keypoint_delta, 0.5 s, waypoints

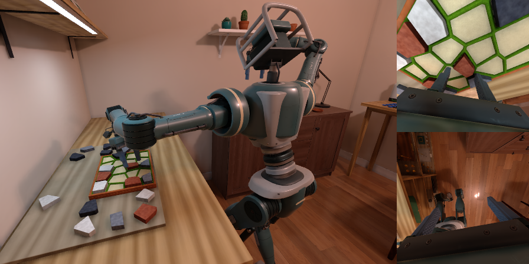R 332 102 1180, 0 100 0, 85 0 53, 110. L -284 404 718, 24 96 -15, 54 -1 84, 56. Base. Camera 462, 0 36 93, 100 1 0

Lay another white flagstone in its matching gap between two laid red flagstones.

R500500500 L498482442488504499486503510 B500500500
